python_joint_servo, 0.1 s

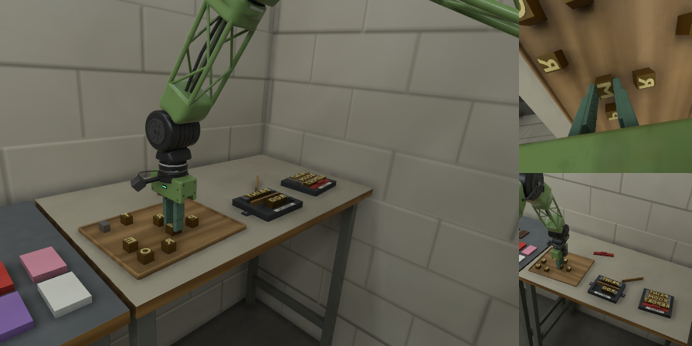R joints -8 62 85 0 33 -85, 970 135 17, 0 0 -100, 100 6 0, 25. Torso joints 816. Base. Camera 370 531 395, 62 -72 -30, -74 -67 8
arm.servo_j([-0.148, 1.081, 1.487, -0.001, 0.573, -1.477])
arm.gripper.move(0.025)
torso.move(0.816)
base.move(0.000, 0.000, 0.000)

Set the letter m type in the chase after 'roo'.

arm.servo_j([-0.148, 1.073, 1.490, -0.001, 0.577, -1.477])
arm.gripper.move(0.013)
